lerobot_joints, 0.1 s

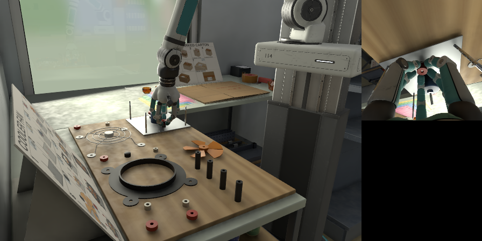R joints 44 47 115 -34 16 77, 373 -355 871, -5 -17 -98, 3 -99 17, 23, tips 0 -18 147, 22 -7 146, 12 16 148, -14 15 146, -20 -6 146. Torso joints 809. Base. Camera 1072 445 1243, -66 -67 -33, -71 70 1
{"j1.pos": 43.9, "j2.pos": 46.7, "j3.pos": 114.8, "j4.pos": -33.6, "j5.pos": 16.2, "j6.pos": 76.6, "grip.pos": 15, "thumb_x.pos": 0.0, "thumb_y.pos": -17.9, "thumb_z.pos": 147.0, "index_x.pos": 21.7, "index_y.pos": -7.4, "index_z.pos": 146.4, "middle_x.pos": 12.4, "middle_y.pos": 15.7, "middle_z.pos": 147.7, "ring_x.pos": -13.7, "ring_y.pos": 15.5, "ring_z.pos": 146.0, "little_x.pos": -20.5, "little_y.pos": -6.4, "little_z.pos": 146.3, "t1.pos": 808.8, "forward.pos": 0.0, "left.pos": 0.0, "turn_left.pos": 0.0}

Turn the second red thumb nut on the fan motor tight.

{"j1.pos": 44.0, "j2.pos": 46.7, "j3.pos": 114.7, "j4.pos": -33.5, "j5.pos": 16.3, "j6.pos": 76.3, "grip.pos": 10, "thumb_x.pos": 0.0, "thumb_y.pos": -14.9, "thumb_z.pos": 145.0, "index_x.pos": 17.8, "index_y.pos": -5.4, "index_z.pos": 144.4, "middle_x.pos": 7.4, "middle_y.pos": 9.7, "middle_z.pos": 143.6, "ring_x.pos": -9.7, "ring_y.pos": 13.5, "ring_z.pos": 144.0, "little_x.pos": -16.5, "little_y.pos": -5.4, "little_z.pos": 144.3, "t1.pos": 808.8, "forward.pos": 0.0, "left.pos": 0.0, "turn_left.pos": 0.0}
